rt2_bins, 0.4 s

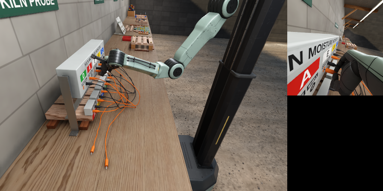R 724 49 212, 46 -24 -86, -4 -97 25, 0, tips 22 45 128, 25 64 130, 8 52 79, -13 50 71. Base. Camera 491 939 622, -3 -85 -53, -100 0 6

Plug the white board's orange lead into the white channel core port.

0 137 128 128 128 128 128 254 128 129 128 128 127 127 128 129 126 128 129 125 128 128 128
